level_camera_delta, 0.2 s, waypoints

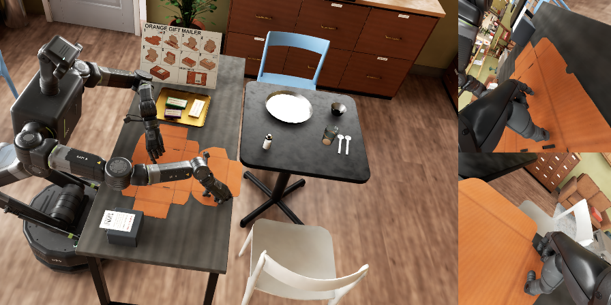R 119 1385 972, -11 99 1, 99 11 -10, 30, tips 16 16 107, 16 78 107, 6 44 74, -10 40 66, -22 39 59. L -158 1369 1173, 27 96 1, -8 1 100, 59, tips 14 4 124, 15 -96 126, 6 -44 74, -10 -40 66, -21 -39 59. Base. Camera 1385, 10 74 67, 99 -13 0

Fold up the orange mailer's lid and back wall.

R495502501500500500501t500499500i500500500m500500500r500500500l500500500 L499516501500500502485t506493501i503496500m500500500r500500500l500500500 B500500500
